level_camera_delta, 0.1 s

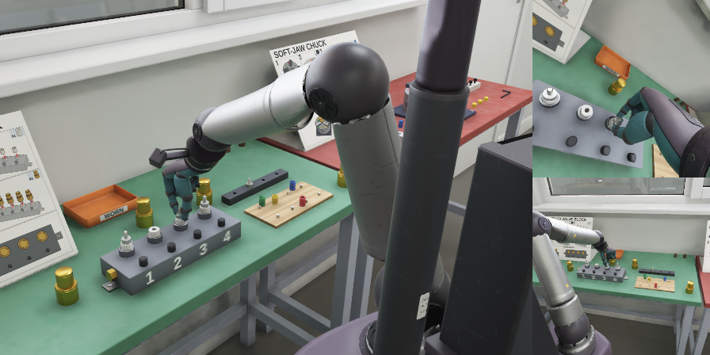R -161 565 979, 0 100 -1, -62 1 78, 6, tips 15 31 124, 16 60 126, 7 44 65, -10 41 58, -22 42 52. Base. Camera 644, 1 44 90, 100 -2 0

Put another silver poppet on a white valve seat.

R500500500500500500505t500496500i499504500m500500500r500500500l500500500 B500500500
